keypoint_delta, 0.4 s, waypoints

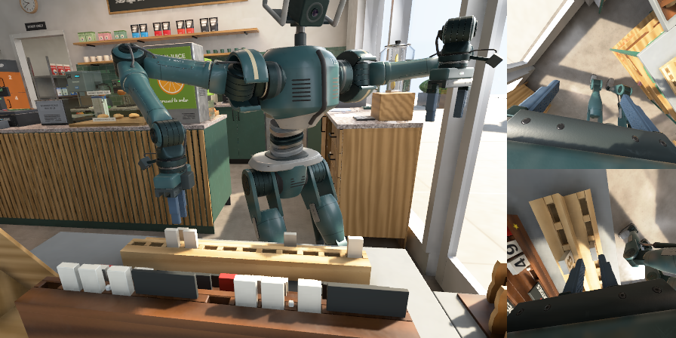R -201 310 615, 0 100 -1, 16 1 99, 26. L 518 108 751, 0 100 0, -91 0 -42, 110. Base. Camera 414, -1 30 95, 100 5 0

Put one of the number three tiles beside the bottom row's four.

R501546504501501501501500501 L500500500 B500500500
